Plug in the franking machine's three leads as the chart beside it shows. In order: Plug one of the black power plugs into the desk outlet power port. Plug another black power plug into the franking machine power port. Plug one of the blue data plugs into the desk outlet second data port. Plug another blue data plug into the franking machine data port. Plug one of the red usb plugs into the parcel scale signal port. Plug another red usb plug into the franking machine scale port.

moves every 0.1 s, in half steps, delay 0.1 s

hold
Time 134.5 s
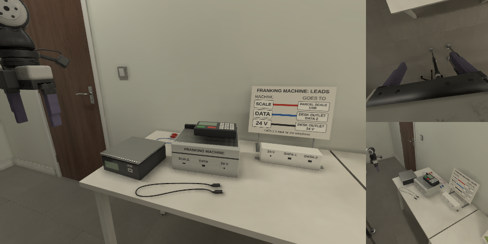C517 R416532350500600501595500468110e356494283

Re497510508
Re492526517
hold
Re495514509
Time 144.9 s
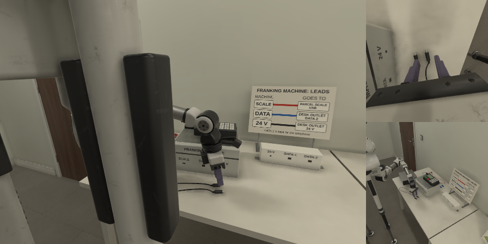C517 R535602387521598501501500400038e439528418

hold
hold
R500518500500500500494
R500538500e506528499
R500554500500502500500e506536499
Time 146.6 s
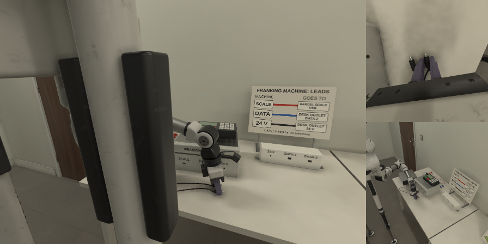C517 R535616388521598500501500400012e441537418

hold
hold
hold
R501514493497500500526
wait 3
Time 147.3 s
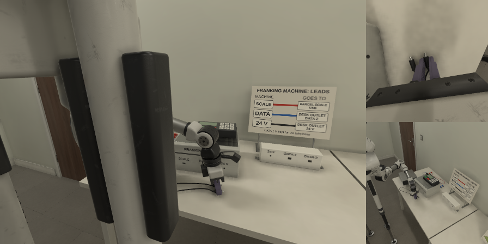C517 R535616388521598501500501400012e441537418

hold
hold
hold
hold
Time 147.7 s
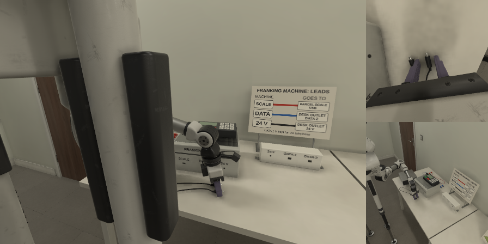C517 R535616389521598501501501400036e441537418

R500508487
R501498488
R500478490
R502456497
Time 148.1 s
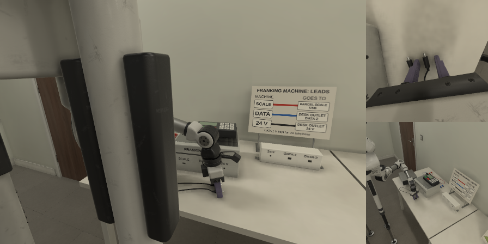C517 R535616387520598500500500400038e441537418

R500446500
R500448500
R500460500
R500474500
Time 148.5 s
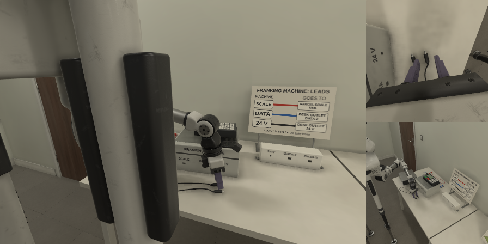C517 R535605387521598500501500400038e440530419

R502488501
hold
hold
R500500500
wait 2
R499518502500500500495e498516499
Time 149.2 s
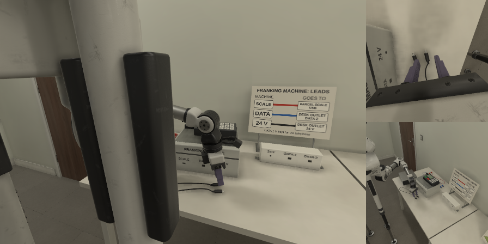C517 R535603387521598500501500400038e440528419

R499538502e497526500
R496552502e501532498
R497556500e504534498
R499548502
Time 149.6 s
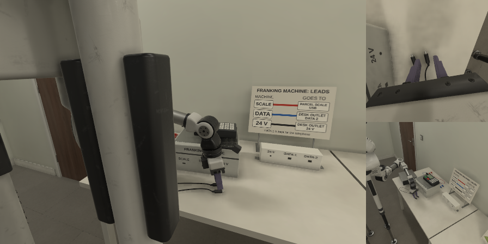C517 R535609388521598500500499400033e440532418

R500536500
R500524500
R500514500
R500514500500498500468
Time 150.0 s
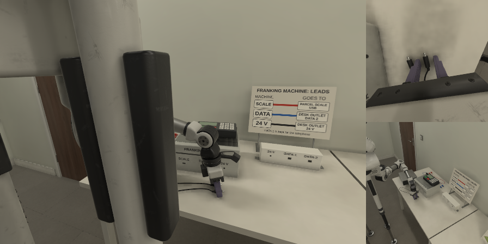C517 R535616388521598500500500400032e440537418

hold
hold
hold
hold
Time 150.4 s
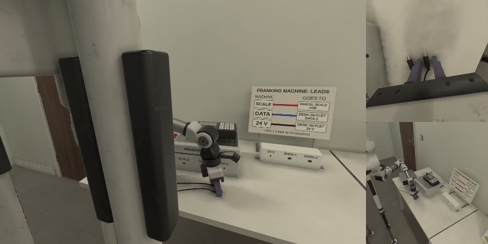C517 R535616388521598501501500400020e441537418

hold
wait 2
R500514500500500500526
hold
hold
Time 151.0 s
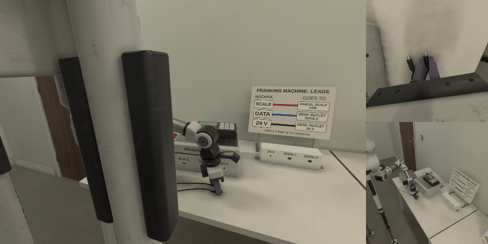C517 R535616388521598501501501400012e440537418

hold
hold
hold
hold
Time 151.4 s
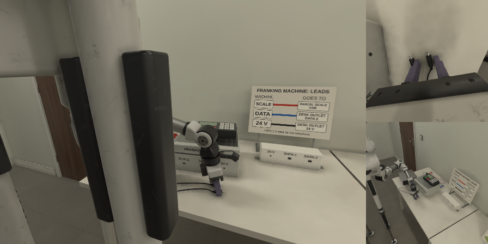C517 R534616390521598502501501400036e440536418

hold
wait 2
R501508488
R501498488
R500478490
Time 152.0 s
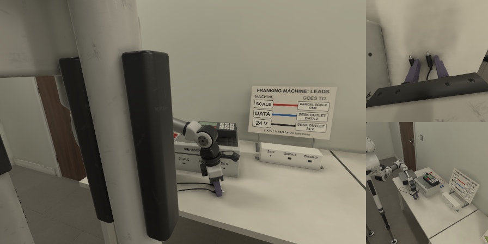C517 R534616389521598501501501400037e440536418

R500456497
R500446500
R502448501e496476499
R502460501
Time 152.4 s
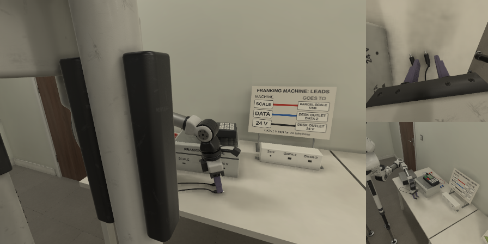C517 R535609388521598501501500400038e440532418

R500474500
R500488500
hold
hold
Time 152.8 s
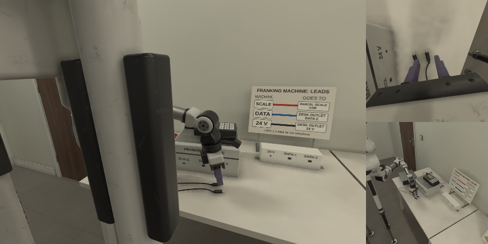C517 R535603388521598501501500400038e439529418

R500500500
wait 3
R499516502500500500494
R497534500
R496548499
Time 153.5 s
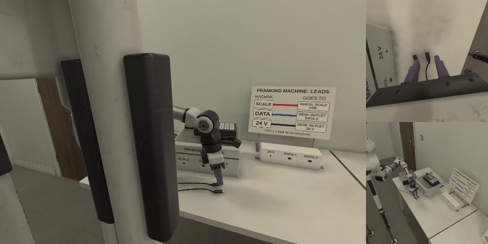C517 R535604388521598501501500400038e439529418

R496554499
R498546499
R498532499
R500520500
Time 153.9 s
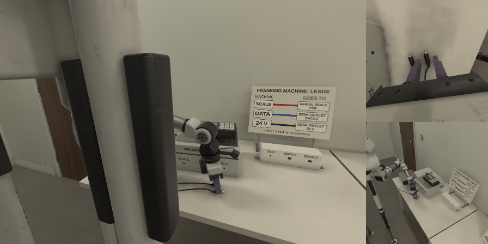C517 R534614388521598501501500400032e440534418

R500512500
hold
hold
R500504500499500502469
hold
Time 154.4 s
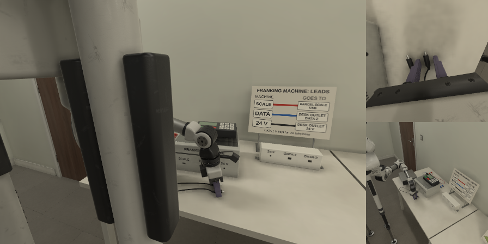C517 R534616388521598501501500400032e440536418

hold
hold
hold
hold
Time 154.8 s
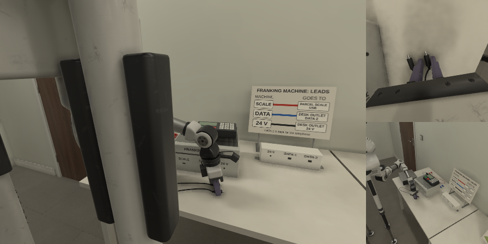C517 R534616388521598501501500400013e440536418

hold
hold
R500496497
R500486497
R502464501e492482501
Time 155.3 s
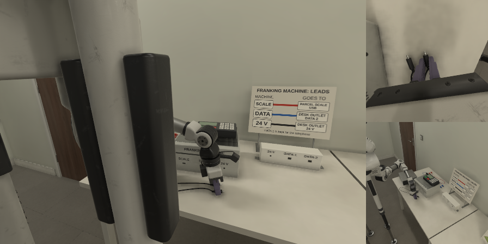C517 R534616388521598500501500400011e440536418

R506442499500498500500e497478500
R522432495500492500500e521472506
R547432489500484500500
R579446481500470500500
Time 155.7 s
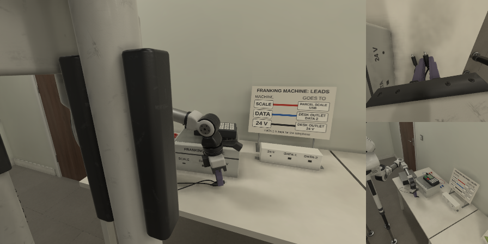C517 R537604387521598501505500400011e441531419

R607458475502460501500
R621472476502454501500
R625480487500450500500
R614482516501448498500e611504491
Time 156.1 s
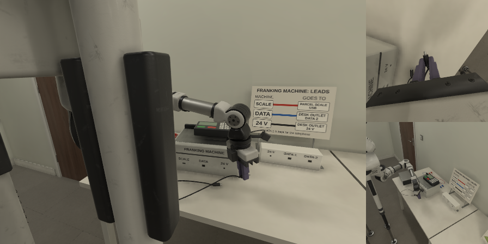C517 R559596382519598507533500406011e466528422

R600480551501446498500e584500487
R579478588501448498500e550498491
R563478614500448500500
R554480629500450500500
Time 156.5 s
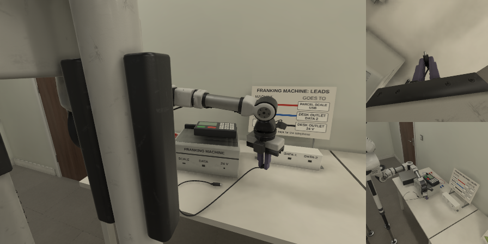C517 R579591395515598513566500425011e485528420

R550478634503450500500
R548484627503454500500
R544494616501458498500
R538510594501468498500
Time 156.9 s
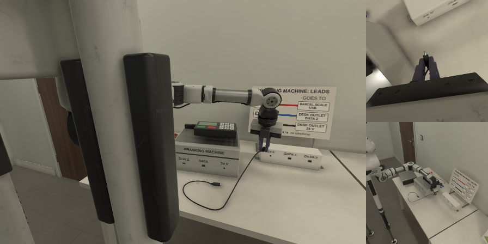C517 R589587421509598517588500452011e492526418

R530524569503478500500
R519526540503490500500
R510522520
R501514508
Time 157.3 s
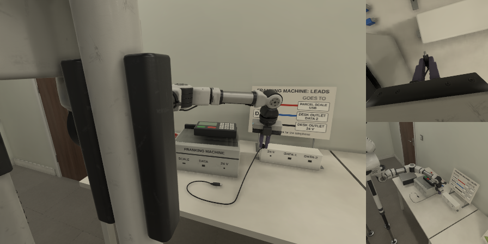C517 R595591433507598519594500465011e500528415

R500506503500500500500
hold
R500500500
hold
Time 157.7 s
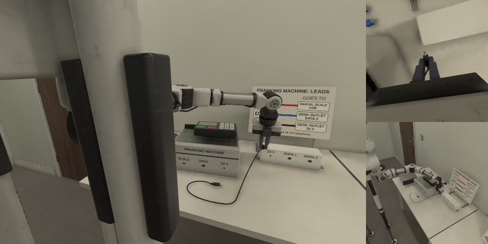C517 R595592434507598519594500465011e501529415

hold
R504508498
R508518496
R516532492
R524542489
R527548485
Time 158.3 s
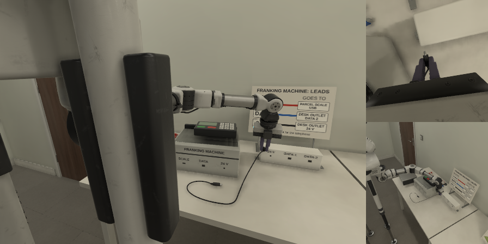C517 R596596433507598519594500465011e503531414

R524548489
R519536492
R513524493
R505512497
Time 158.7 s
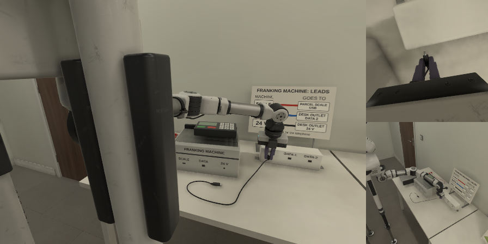C517 R602605431507598519594500465011e508536411

hold
hold
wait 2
R506498502
R513498506
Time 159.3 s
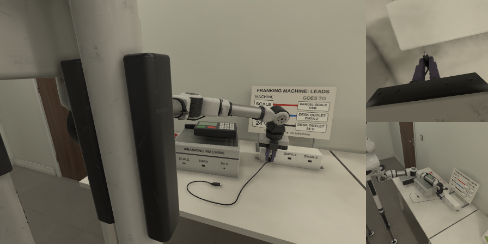C517 R602607430507598519594500465011e509536410

R517498508498500499500
R514500511
R510500513
R507500513
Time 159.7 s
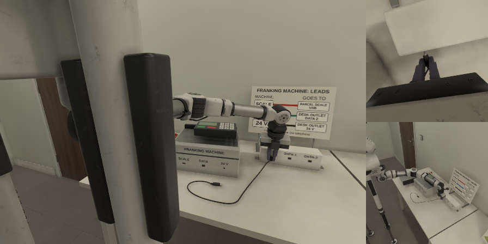C517 R605606432508598518594499465011e512537409

R504500514
R506500515501500498500
hold
hold
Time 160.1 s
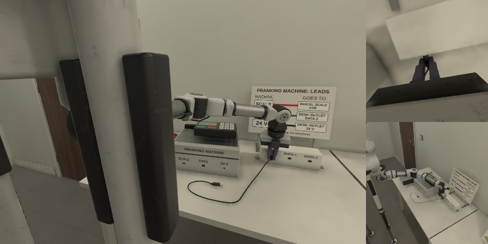C517 R606606433507598517594499465011e513537408

hold
R506500512505500497500
R508500516
R508500519509500495500
R510500520509500495500
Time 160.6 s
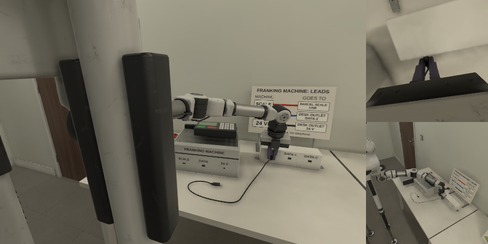C517 R606606434507598518594499465011e513537408

R508500516505502497500
R506498515498504499500
R507498513496502499500
R507498513496498499500
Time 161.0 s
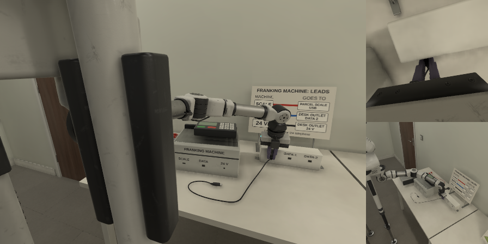C517 R606606435508598519593499464011e514537407

R507500513501498498500
R507500513508500496500
hold
hold
